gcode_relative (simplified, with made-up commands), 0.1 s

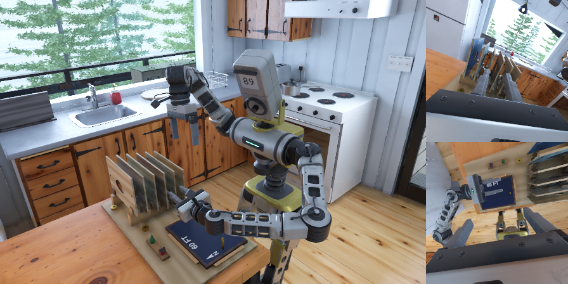R 426 -12 392, 3 14 -99, 0 -99 -14, 110. L 480 -4 204, 0 -100 0, -99 0 17, 32. Base. Camera 927 770 802, -56 -71 -42, -77 63 -3

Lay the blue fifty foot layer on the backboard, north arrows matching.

T2 G91 G1 X3.3 Y-24.3 Z-1.5 A0.3 B-2.5 C0.1 S32.1
